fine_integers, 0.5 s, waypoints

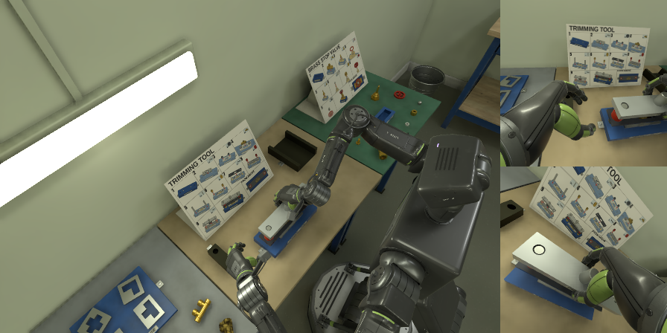R 429 83 137, -3 -1 -100, 99 -14 -3, 52, tips 15 14 125, 24 80 125, 6 81 125, -10 42 56, -22 42 51. L 438 306 169, 3 -64 -77, -100 -5 0, 50, tips 15 -14 124, 23 -79 125, 7 -79 125, -10 -40 66, -22 -39 60. Base. Camera 167 585 1143, 39 -47 -79, -81 -58 -6
42903,8330,13651,-23596,-20494,483,5156,1471,1389,12460,2381,8034,12546,630,8057,12537,-979,4244,5587,-2199,4179,5089,43753,30620,16923,18684,-17868,6753,5017,1521,-1411,12441,2336,-7923,12520,656,-7932,12495,-989,-4007,6593,-2151,-3884,5975,0,0,0

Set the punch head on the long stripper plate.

42844,8294,12755,-23591,-20502,473,3685,1869,5588,11160,2181,5832,12147,552,5875,11849,-994,4191,5617,-2166,4180,5086,43705,30623,16944,18691,-17877,6756,5048,1540,-1408,12447,2332,-7852,12520,648,-7891,12497,-993,-4002,6583,-2168,-3883,5947,-1,15,3
